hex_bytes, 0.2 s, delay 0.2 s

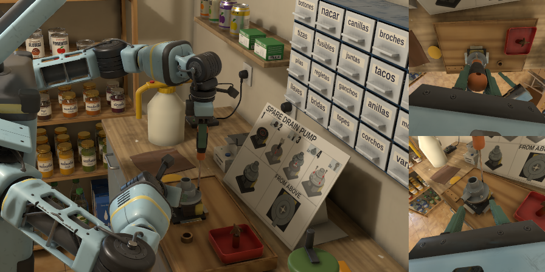R -60 726 1195, 30 53 79, 94 -1 -34, 56. L 12 611 1300, 0 100 0, 8 0 -100, 32. Base. Camera 877, 1 42 91, 100 -3 0

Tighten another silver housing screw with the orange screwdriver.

8008008008008008007E07F97F67CD7F580B542FFF800800800
